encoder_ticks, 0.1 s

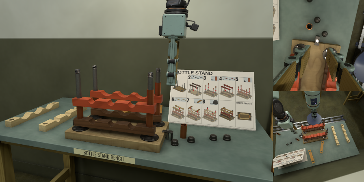R joints 25 43 98 0 40 64, 751 -342 271, -2 2 -100, -100 0 2, 43. Torso joints 238. Base. Camera -90 -447 412, 93 28 -23, 29 -96 0
2338,2541,3163,2051,2507,2778,43,238,0,0,2048

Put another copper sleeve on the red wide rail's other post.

2342,2587,3147,2048,2464,2777,43,238,0,0,2048
